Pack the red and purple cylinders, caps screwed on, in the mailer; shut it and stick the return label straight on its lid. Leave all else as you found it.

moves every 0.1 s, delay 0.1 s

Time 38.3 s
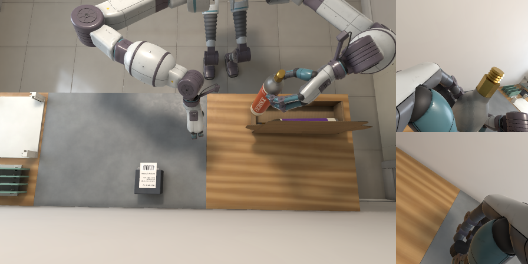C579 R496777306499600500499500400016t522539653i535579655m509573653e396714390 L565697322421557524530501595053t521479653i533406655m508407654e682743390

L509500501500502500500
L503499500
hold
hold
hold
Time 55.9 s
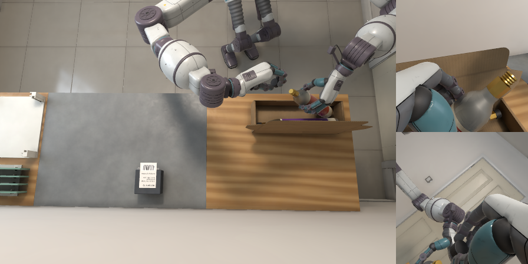C579 R566716332570572498562441552016t521540653i534579655m509573654e455730397 L609756331451587500502501600053t522480653i533407655m510406654e718750430

R502501500467465502500
R502501500466464502500
R502501500472470503500
R504503500485483503500
R506506500495494502500
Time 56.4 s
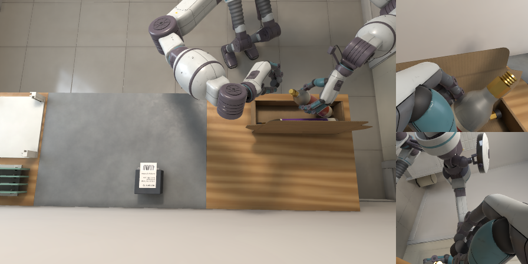C579 R567716332570571499518484597016t521540653i534579655m509573654e469725385 L609756331451587500502501600053t522480653i534407655m510406654e718750431

R509510499
R513514499
R517517499
R518518500500500501500
R518518500 Lt501462490m499518496
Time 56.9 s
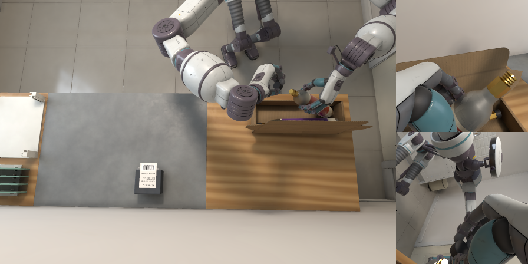C579 R573723332569572499516486598016t521540653i534579655m509573654e471726383 L609756331451587500502501600053t522480653i534407655m510406654e718750431

R517517499
R515515499
R512512500
R508509500
R505505500
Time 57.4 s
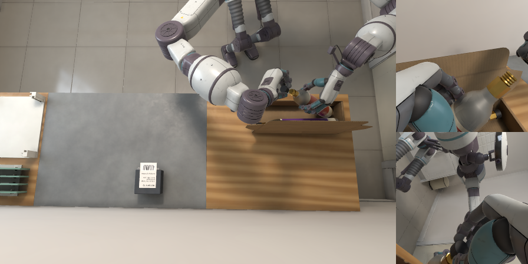C579 R580731332569573499516486598016t521540653i534579655m509573654e473728382 L609756331451587500502501600053t522480653i533407655m509406654e718750431

Re500504499
hold
hold
hold
hold
